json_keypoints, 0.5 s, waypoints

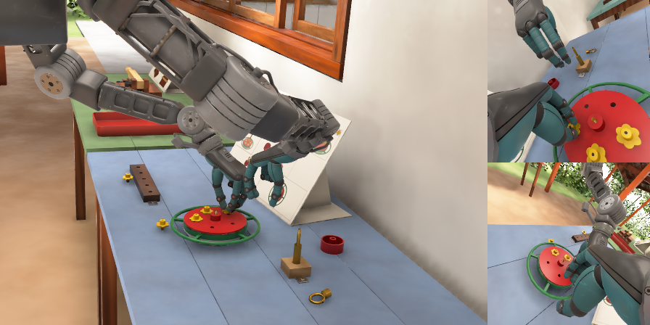R 473 -188 136, 0 3 -100, -26 96 3, 40, tips 15 19 125, 24 74 125, 7 74 125, -10 40 66. L 470 -56 64, 2 -4 -100, -50 86 -4, 5, tips 15 -35 125, 24 -54 125, 6 -56 125, -10 -43 56. Base. Camera -281 -1199 640, 54 78 -32, 83 -55 6
{"right": {"points": [473.0, -192.3, 255.8, 480.8, -217.3, 135.0, 465.1, -159.6, 136.9], "thumb": [15.0, 19.5, 124.8], "index": [24.0, 74.3, 125.4], "middle": [6.5, 74.3, 125.5], "ring": [-9.8, 39.8, 66.0]}, "left": {"points": [467.8, -50.5, 184.3, 463.7, -44.7, 63.8, 476.2, -66.3, 64.9], "thumb": [15.3, -35.0, 124.6], "index": [23.6, -53.9, 125.4], "middle": [5.7, -56.0, 124.9], "ring": [-10.3, -43.3, 55.8]}, "base": [0.0, 0.0, 0.000]}

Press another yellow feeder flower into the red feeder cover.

{"right": {"points": [473.1, -192.4, 255.9, 480.9, -217.3, 135.1, 465.2, -159.6, 136.9], "thumb": [14.9, 19.6, 124.8], "middle": [6.5, 75.2, 125.5], "ring": [-9.8, 40.1, 65.8]}, "left": {"points": [466.6, -49.9, 172.0, 463.8, -46.2, 51.7, 473.8, -63.5, 52.6], "thumb": [17.2, -48.6, 120.4], "index": [22.2, -47.1, 123.6], "middle": [5.6, -50.6, 122.4], "ring": [-10.2, -42.6, 55.4]}}
